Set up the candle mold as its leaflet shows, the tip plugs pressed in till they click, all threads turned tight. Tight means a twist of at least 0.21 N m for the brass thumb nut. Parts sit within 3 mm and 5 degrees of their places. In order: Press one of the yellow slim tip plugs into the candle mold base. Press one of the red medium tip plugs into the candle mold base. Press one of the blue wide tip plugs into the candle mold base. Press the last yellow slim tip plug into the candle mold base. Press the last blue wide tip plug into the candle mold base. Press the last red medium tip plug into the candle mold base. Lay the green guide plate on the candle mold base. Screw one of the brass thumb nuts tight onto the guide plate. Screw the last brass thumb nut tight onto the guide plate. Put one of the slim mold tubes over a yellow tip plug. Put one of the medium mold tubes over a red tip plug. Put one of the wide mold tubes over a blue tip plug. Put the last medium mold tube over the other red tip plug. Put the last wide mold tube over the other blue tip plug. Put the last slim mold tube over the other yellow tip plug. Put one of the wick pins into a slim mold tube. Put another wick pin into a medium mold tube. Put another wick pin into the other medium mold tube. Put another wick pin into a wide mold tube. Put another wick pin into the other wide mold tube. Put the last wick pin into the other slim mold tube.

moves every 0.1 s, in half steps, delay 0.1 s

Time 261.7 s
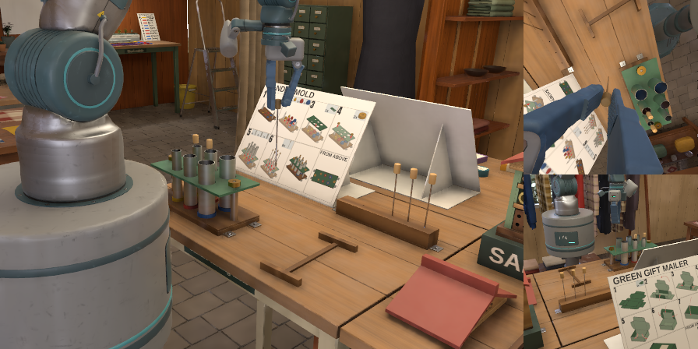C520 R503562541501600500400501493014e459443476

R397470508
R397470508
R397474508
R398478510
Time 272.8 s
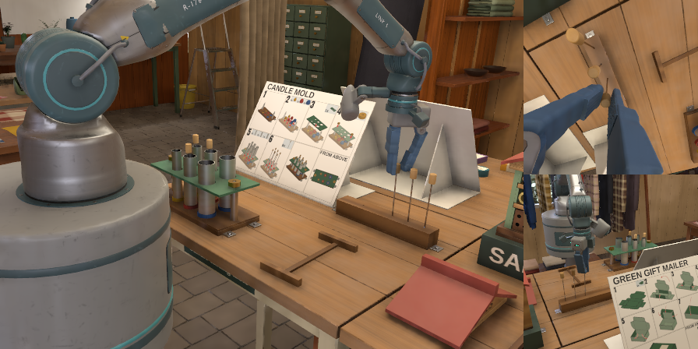C520 R578596526500600500400500493014e507485481

R497474499
R498456496
R498440496
R493440499
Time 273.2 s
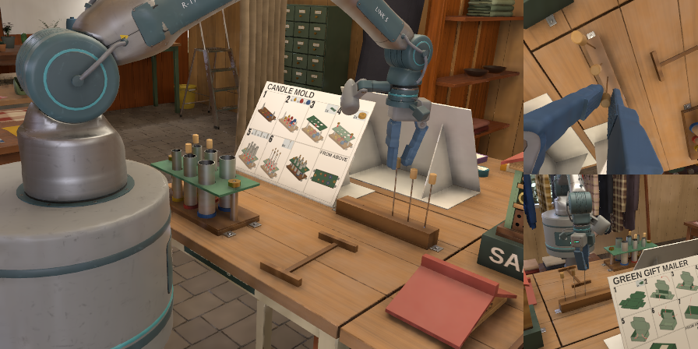C520 R578590526500600500400500493014e505481480

R485452500
R465466504
R443470509
R421468513
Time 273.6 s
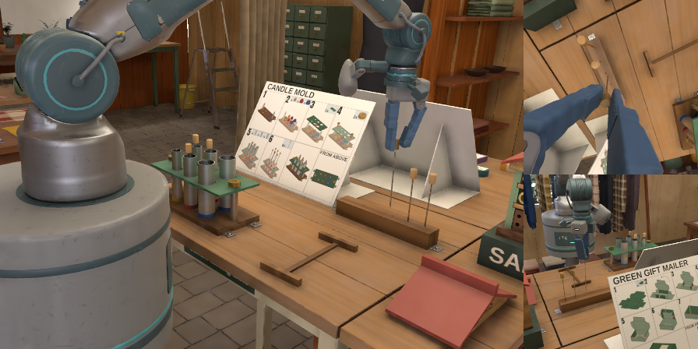C520 R573581527500600500400500493014e499473480

R405464516
R397460517
R395460518
R397462517499500503500
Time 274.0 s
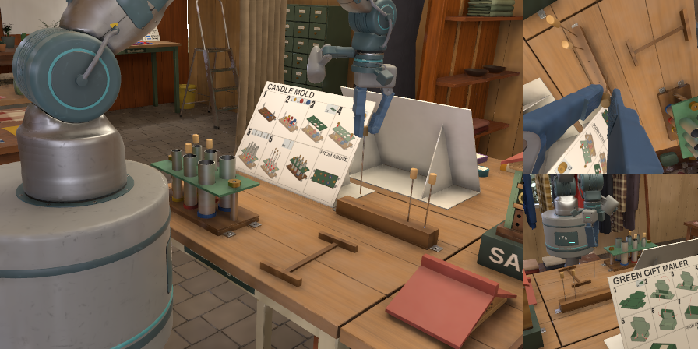C520 R550572531501600501400501493014e486459479

R397462517
R397462517
R397462517
R397462517
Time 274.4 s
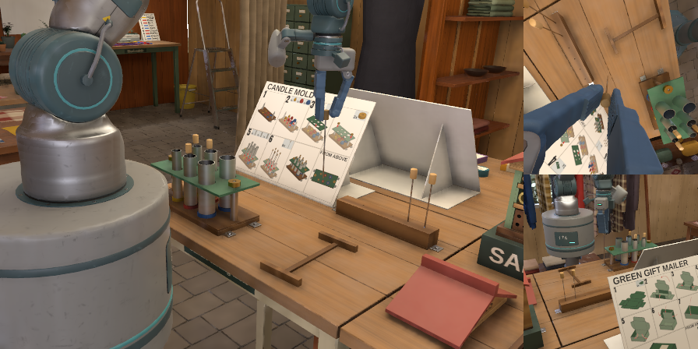C520 R531566535501600500400501493014e472449477

R397462517
R395464518
R395466518
R396470520
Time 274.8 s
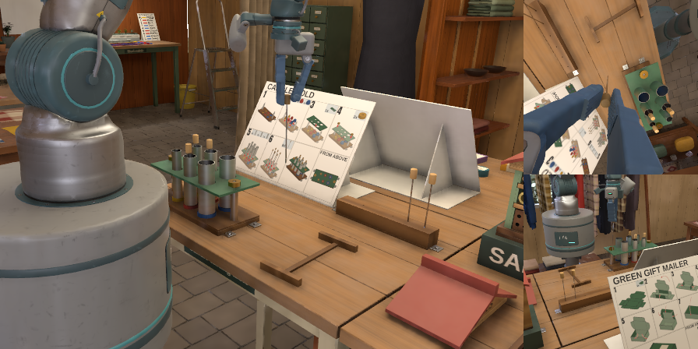C520 R508559539501600500400501493014e458442474

R395474518
R401482517
R413492515
R437504511
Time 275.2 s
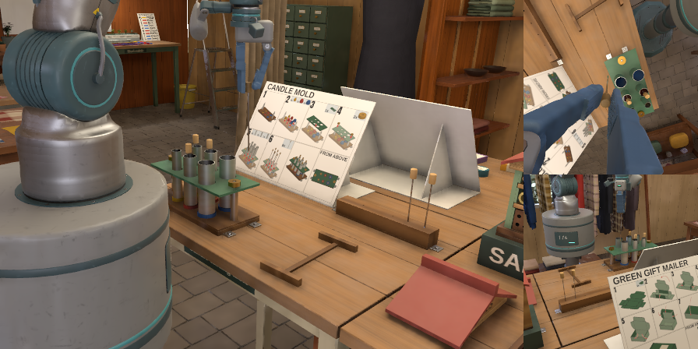C520 R487554543501600500400501493014e448438472

R464512506
R483514501
R493506499
hold
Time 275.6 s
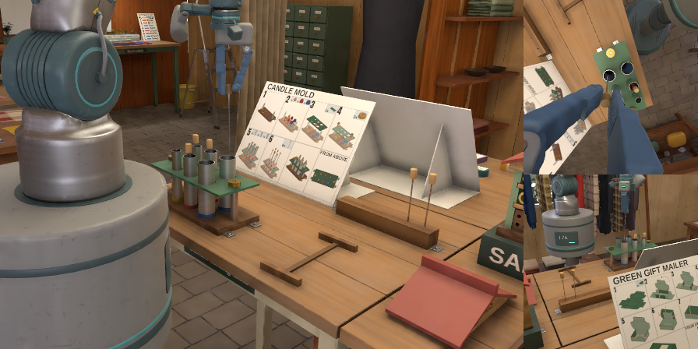C520 R480557545500600500400500493014e447439473

hold
hold
R498512496
R497528497503500501500
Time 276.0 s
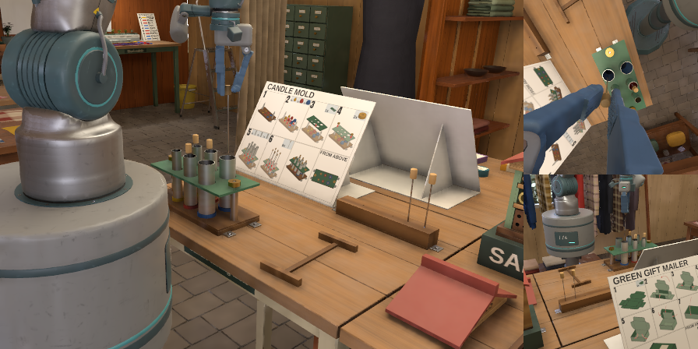C520 R479558545500600500400500493014e447439474

R497550497
R498568496
R498582496
R498586496
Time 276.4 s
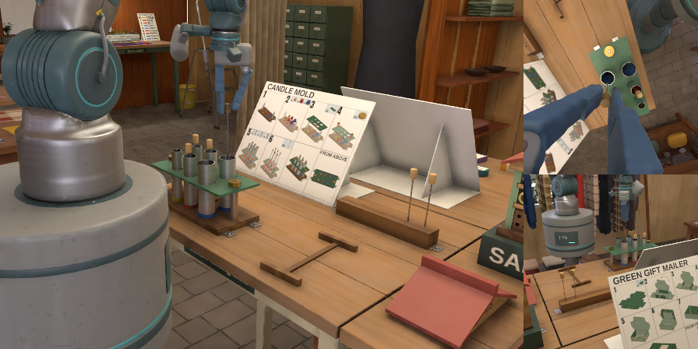C520 R479572545499600501400499493014e451443481

R498576496
R498560496
R498544496
R498530496
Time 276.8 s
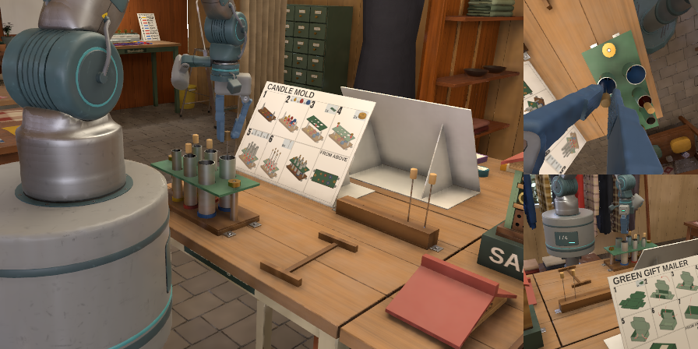C520 R479587545499600501400499493014e455449489

R499518498
R499510498
R497504497
R497504497
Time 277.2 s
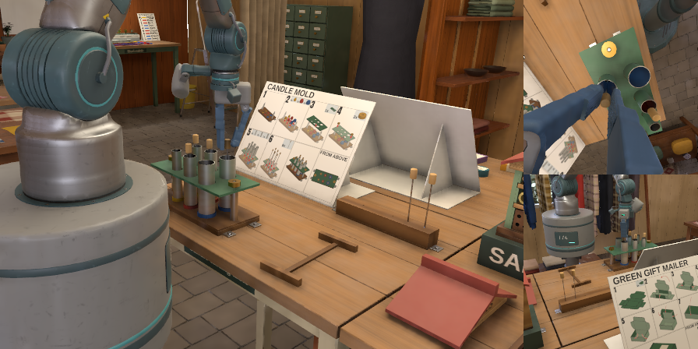C520 R479590545499600501400499493014e455450490

hold
R501504497
hold
R497498499
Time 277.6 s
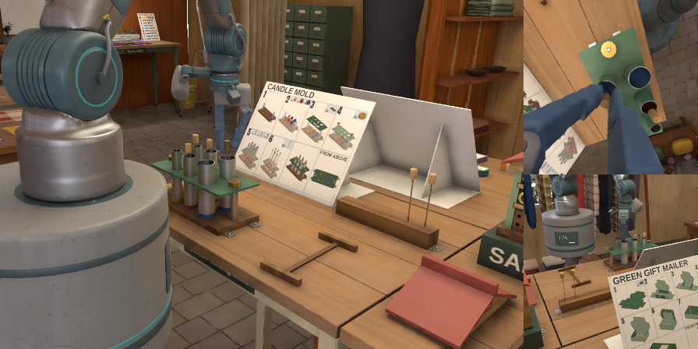C520 R479591545499600501400499493014e456451491

R497496497
hold
hold
hold
R499502498
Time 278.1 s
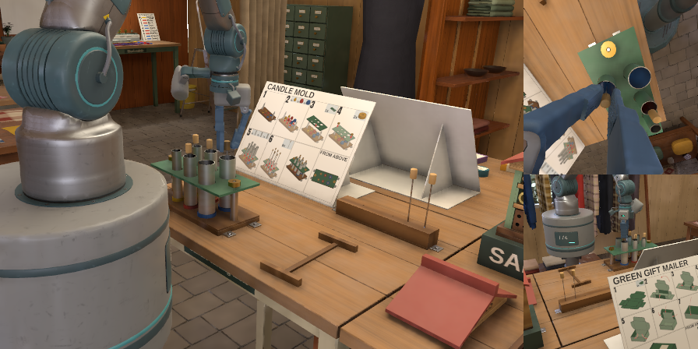C520 R479591544499600501400499493014e456451491

R497508497
R497510497
R497508497
R497508497
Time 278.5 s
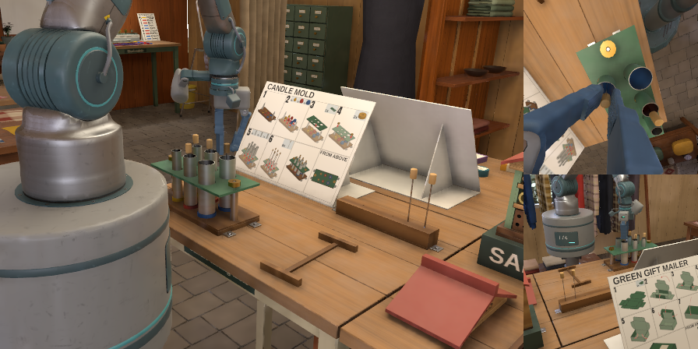C520 R479593544499600501400499493014e456452492

R497506497
hold
hold
R499498498
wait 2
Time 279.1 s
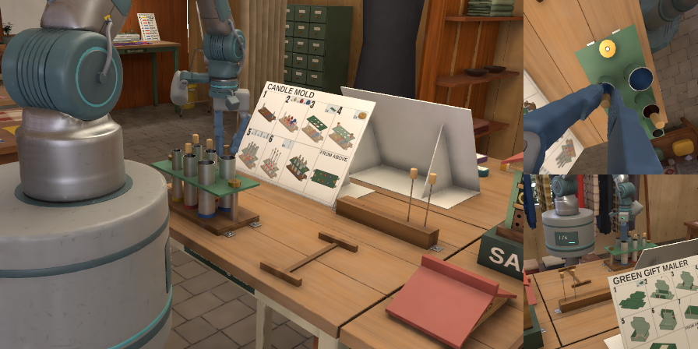C520 R479594545499600501400499493014e456452493

hold
R498498496500500500516
hold
hold
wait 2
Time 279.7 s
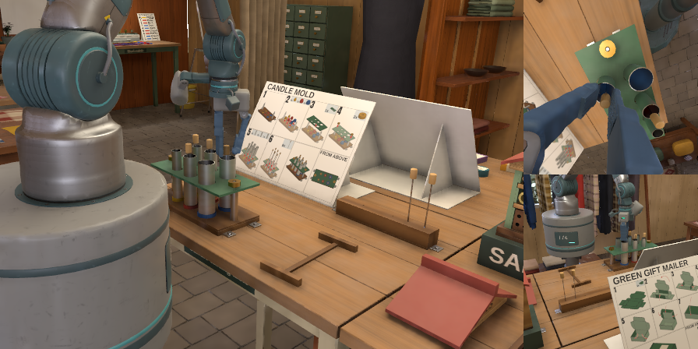C520 R479594544499600501400499493030e456452493

R497496497
R495494498
R495484498
R497472497499500498500
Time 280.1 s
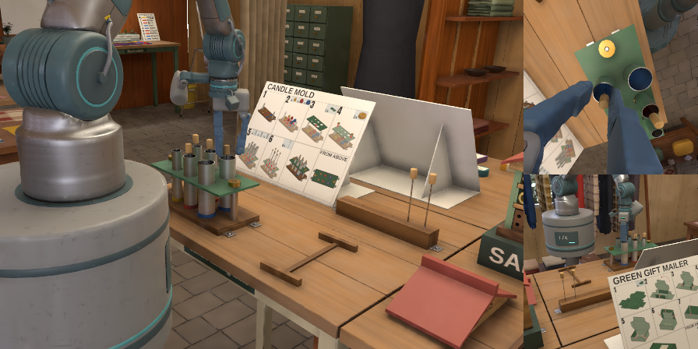C520 R478593544499600501400499493030e456451492

R498456496
R500442496
R518440490
R540448486
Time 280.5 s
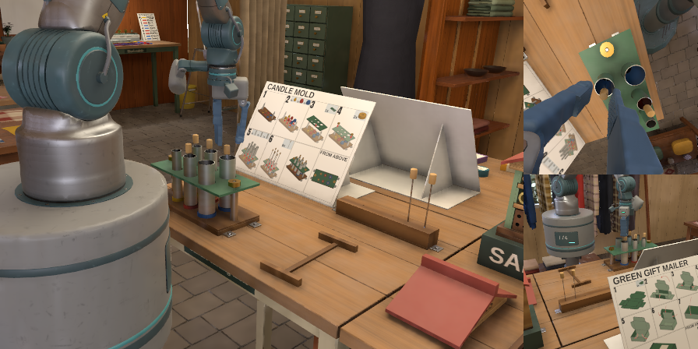C520 R478584544500600501400500493030e453446486

R565460479
R585470471
R599478467
R601482467
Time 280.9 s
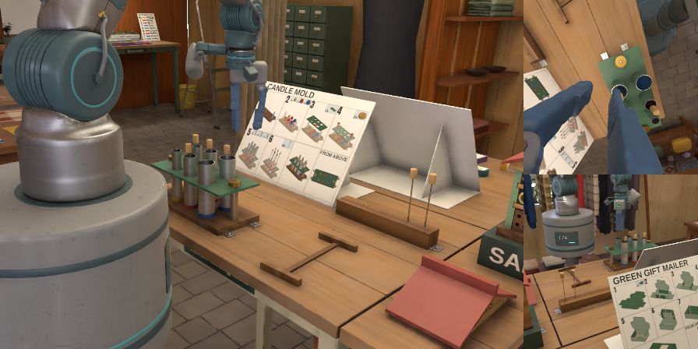C520 R494576540500600501400500493030e460445480

R601488467
R601492467
R603494466
R603496466
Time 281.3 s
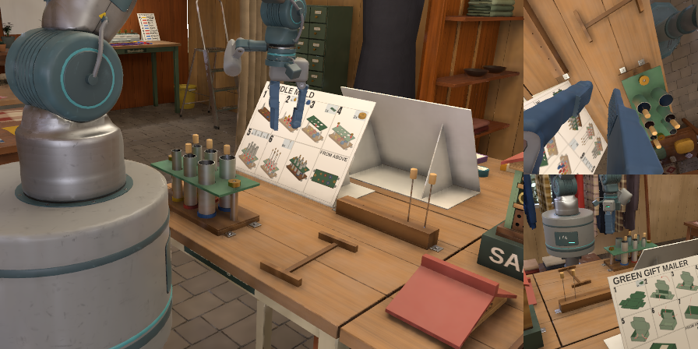C520 R516574533499600501400499493030e470448478

R603498466
R603500466
R603500466
R603502466
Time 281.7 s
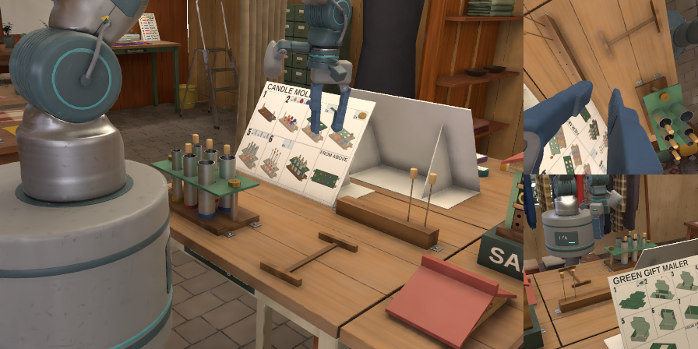C520 R539574526499600501400499493030e482454476

R603502466
R601504467
R601508467
R601510467
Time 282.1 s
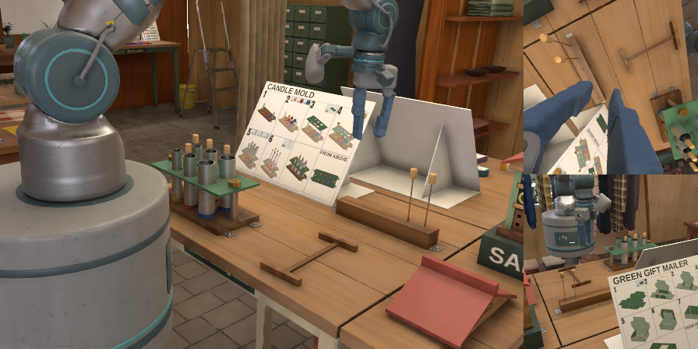C520 R562575520499600500400499493030e495464474

R601516467
R599520467
R587528470
R571534477
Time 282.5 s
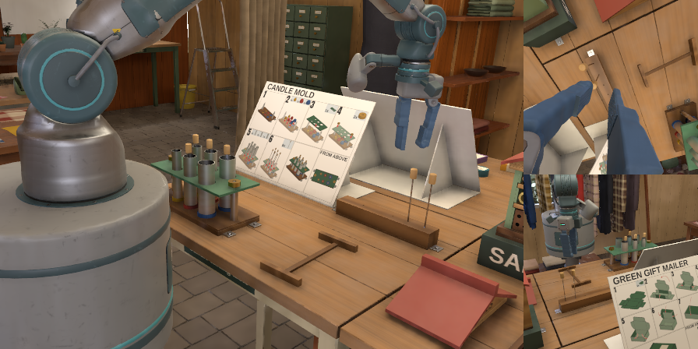C520 R584579513499600500400499493030e507478472

R544534486
R521528493
R505516496
hold
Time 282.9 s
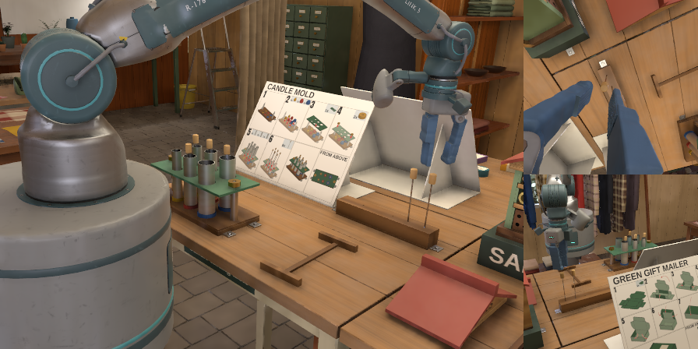C520 R593586510500600500400500493030e512486472

hold
hold
hold
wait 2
R498498501
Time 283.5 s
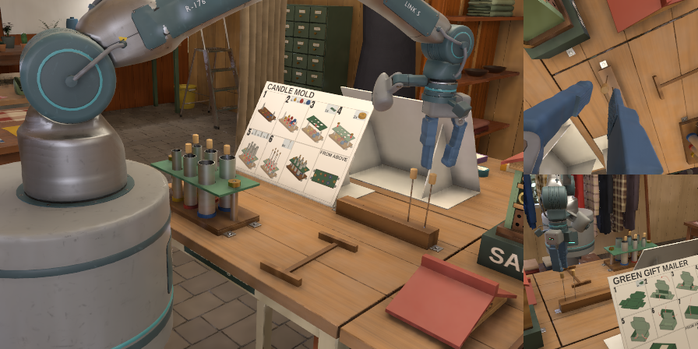C520 R592587510500600500400500493030e512486472

hold
hold
hold
R498508496
R500518496
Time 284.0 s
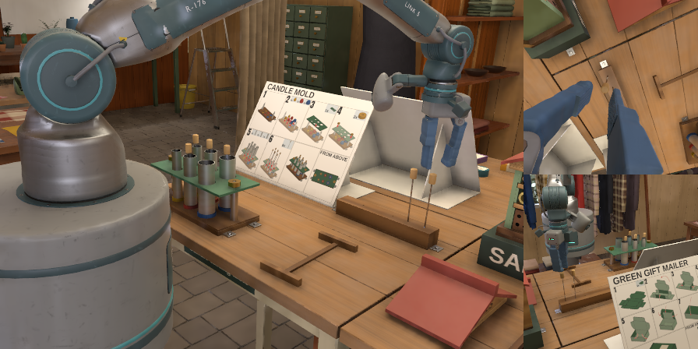C520 R593588511500600500400500493030e512486472

R500528496
R498530496
R498526496
R499520498
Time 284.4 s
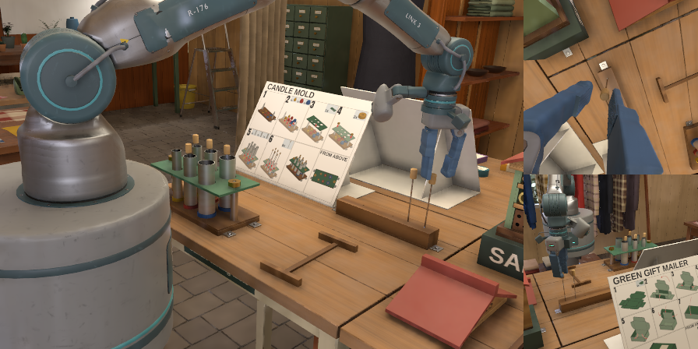C520 R593594510500600500400500493030e514490473

R500512500
R500504500
R499500498
hold
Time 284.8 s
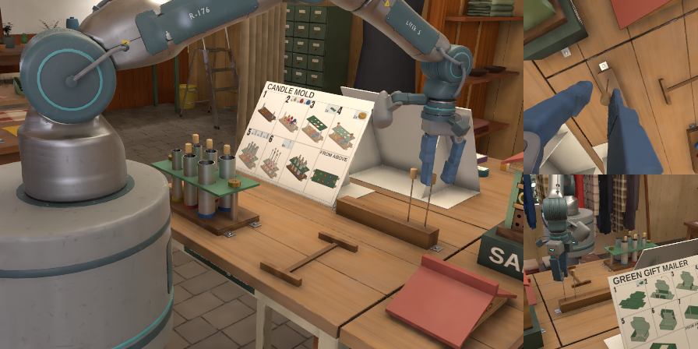C520 R593596510500600500400500493030e515491473

hold
hold
R497496499500500500482
hold
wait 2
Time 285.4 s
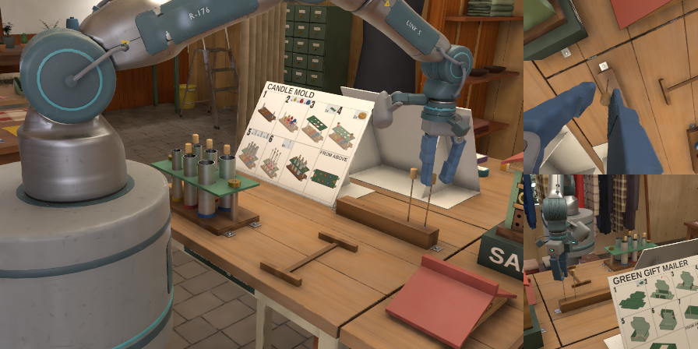C520 R593596510500600500400500493014e515491473

R499490498
R499476498
R499458498
R497442499
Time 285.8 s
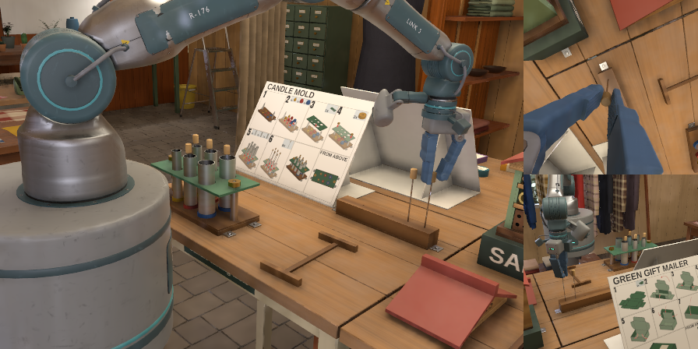C520 R593593510500600500400500493014e514489473

R493440499
R489452500
R473468503
R451476507
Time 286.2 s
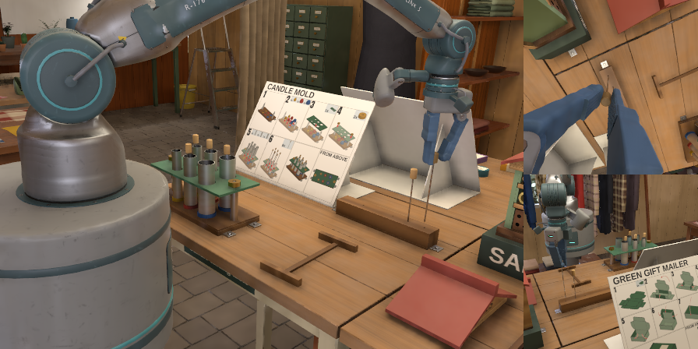C520 R592583510500600500400500493014e510482472

R429476512
R413472515
R403470517
R399470518
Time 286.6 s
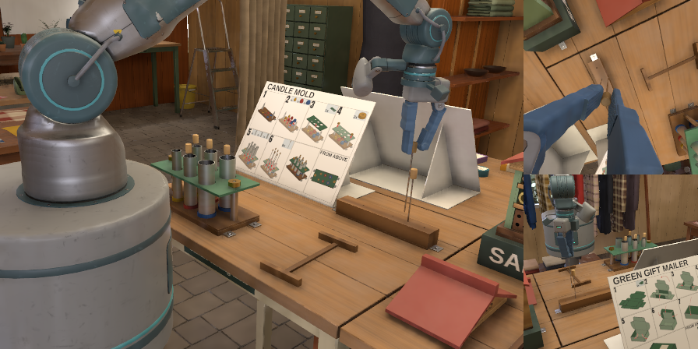C520 R576578513501600500400501493014e499468472

R399470518
R399470518
R399470518
R399470518
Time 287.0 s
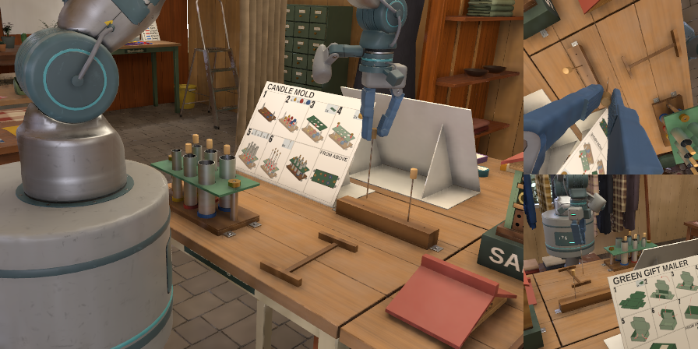C520 R552571518501600500400501493014e485455472

R399470518
R399470518
R399468518
R399470518
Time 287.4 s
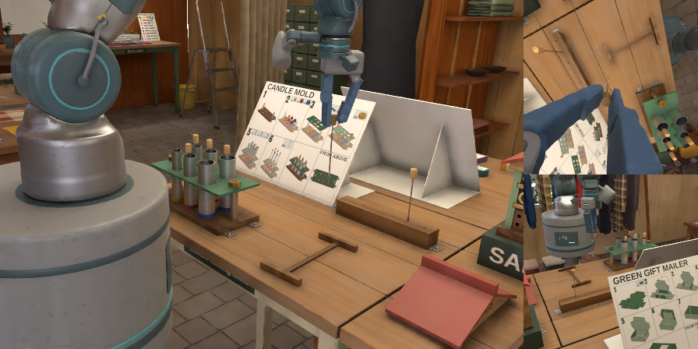C520 R533566522501600500400501493014e471446470

R398470516
R399472518
R399472518
R399474518
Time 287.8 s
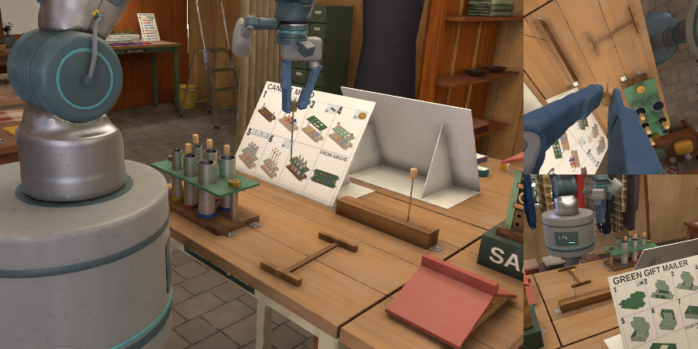C520 R511561526501600500400501493014e458439467

R399474518
R399476518
R399478518
R399482518
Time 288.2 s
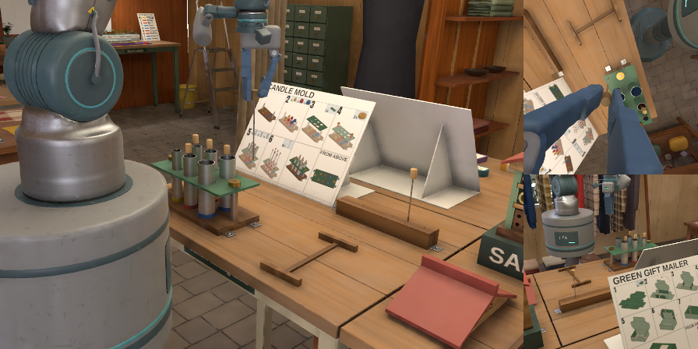C520 R490556530501600500400501493014e447435464

R406490518
R417498515
R439506510
R466512506
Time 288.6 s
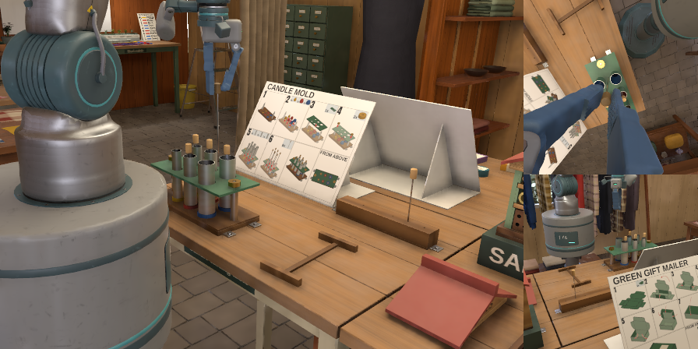C520 R470555533501600500400501493014e441434462

R484514502
hold
hold
hold
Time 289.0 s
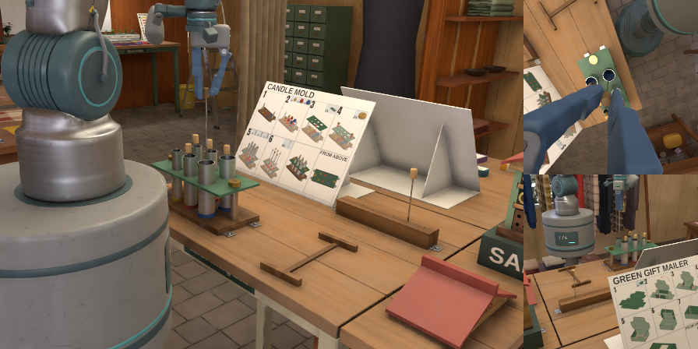C520 R468557534500600500400500493014e441434464

hold
R497510497497500499500
R497528497496500500500
R497550499
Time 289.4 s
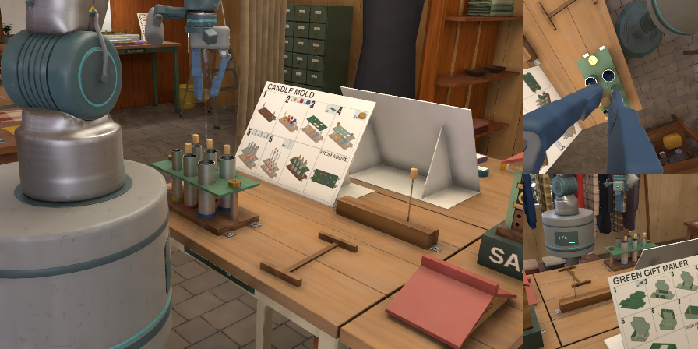C520 R467560534500600499400500493014e442435466

R499568498
R498582496
R498586496
R498578496
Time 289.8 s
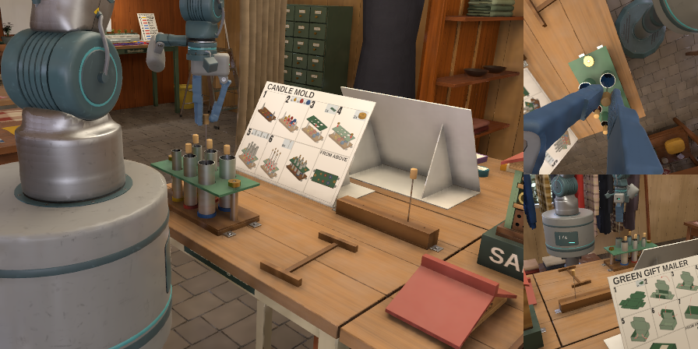C520 R468577534500600498400500493014e446440478

R498562496
R498544496
R498530496
R498518496
